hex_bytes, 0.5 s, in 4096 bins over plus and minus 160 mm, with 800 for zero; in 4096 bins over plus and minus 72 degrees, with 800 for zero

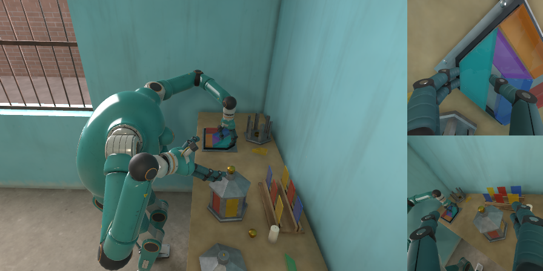R 21 470 628, 68 34 65, 51 41 -76, 126, tips 0 -75 146, 12 74 147, -12 74 147. L 145 772 1193, 0 100 0, -70 -1 72, 50, tips 0 33 145, 12 -33 147, -12 -33 147. Base. Camera 1627, 1 53 85, 100 -2 0

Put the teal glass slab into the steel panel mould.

80080080080080080000080080080080080080080080080080180584880080080094180092683F800713829800712829800800800
